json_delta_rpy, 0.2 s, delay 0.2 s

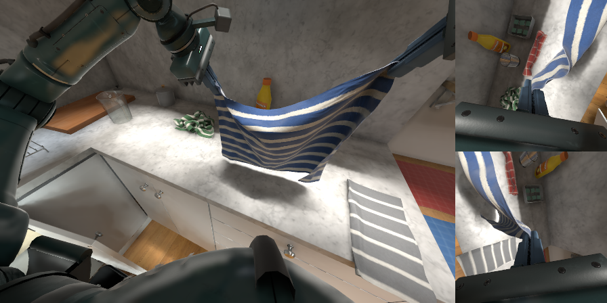R 421 -188 1301, 64 2 -77, 77 -11 63, 2. L 501 132 1218, 50 -30 -81, -83 8 -55, 2. Base. Head 12 42. Camera 111 18 1358, 73 15 -67, 21 -98 0

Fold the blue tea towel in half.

{"right": {"position": {"x": -2.4, "y": -14.9, "z": -21.9}, "rotation": {"roll": -1.1, "pitch": 1.3, "yaw": -3.9}, "grip": 0.00}, "left": {"position": {"x": 0.8, "y": 0.9, "z": 7.9}, "rotation": {"roll": 4.4, "pitch": -2.0, "yaw": 0.0}}}
